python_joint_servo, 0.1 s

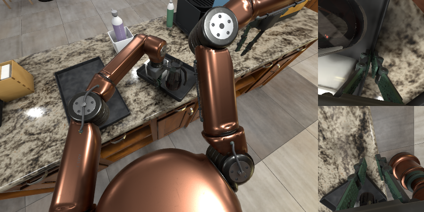R joints 130 37 96 82 56 96 -7, 464 -670 212, -1 0 -100, -100 -4 1, 26. L joints 114 3 -75 40 -80 92 -96, 582 -247 31, 1 -4 -100, -40 91 -4, 5. Torso joints 262. Camera 164 -32 642, 42 -22 -88, -47 -88 0
right.servo_j([2.276, 0.639, 1.670, 1.434, 0.975, 1.676, -0.119])
right.gripper.move(0.026)
left.servo_j([1.994, 0.055, -1.309, 0.690, -1.390, 1.600, -1.673])
left.gripper.move(0.005)
torso.move(0.262)

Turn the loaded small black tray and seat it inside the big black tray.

right.servo_j([2.298, 0.535, 1.731, 1.494, 0.968, 1.649, -0.252])
left.servo_j([1.959, 0.184, -1.297, 0.816, -1.396, 1.588, -1.765])
left.gripper.move(0.000)
